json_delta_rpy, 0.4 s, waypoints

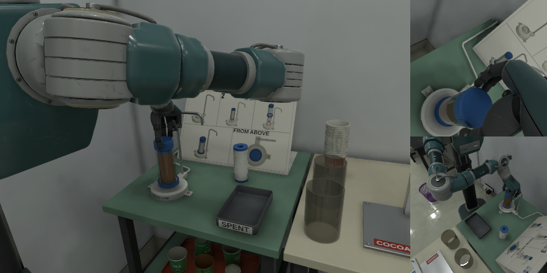R 409 139 170, -12 -6 -99, 83 54 -13, 66, tips 15 6 124, 24 87 125, 6 87 125, -10 40 66, -21 40 59. Camera -128 -504 499, 70 62 -37, 64 -76 -7

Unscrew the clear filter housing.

{"arm": {"position": {"x": 0.3, "y": -1.2, "z": -0.3}, "rotation": {"roll": -0.6, "pitch": 0.3, "yaw": -55.1}, "thumb": {"thumb_x": 0.0, "thumb_y": 0.2, "thumb_z": 0.0}, "index": {"index_x": 0.1, "index_y": 0.3, "index_z": 0.0}, "middle": {"middle_x": 0.1, "middle_y": 0.5, "middle_z": 0.0}, "ring": {"ring_x": 0.0, "ring_y": -0.1, "ring_z": -0.4}, "little": {"little_x": 0.2, "little_y": 0.0, "little_z": 0.1}}}
